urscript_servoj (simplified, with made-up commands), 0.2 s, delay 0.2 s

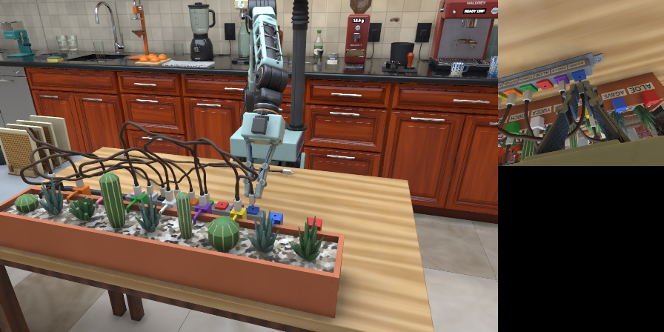R joints -19 23 0 96 -23 30 37, 660 155 87, 57 -1 -82, 2 100 0, 12. Torso joints 184. Base. Camera 1403 370 508, -87 -26 -42, -28 96 -2
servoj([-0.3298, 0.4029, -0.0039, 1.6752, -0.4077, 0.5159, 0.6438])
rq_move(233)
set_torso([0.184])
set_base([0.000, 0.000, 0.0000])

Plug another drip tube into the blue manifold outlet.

servoj([-0.3444, 0.4085, -0.0200, 1.6927, -0.4266, 0.4882, 0.6675])
rq_move(255)
